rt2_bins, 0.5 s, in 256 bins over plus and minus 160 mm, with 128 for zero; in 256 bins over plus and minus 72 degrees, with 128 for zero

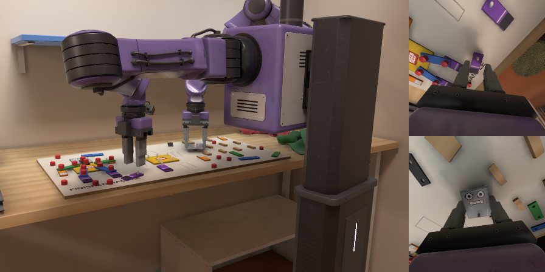R 454 -30 33, 0 0 -100, -67 -74 0, 55. L 326 308 57, 0 0 -100, -97 -25 0, 34. Base. Camera -518 834 321, 72 -67 -19, -68 -73 1

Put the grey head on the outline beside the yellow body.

0 141 165 149 128 128 143 133 127 129 122 128 128 126 163 128 128 128
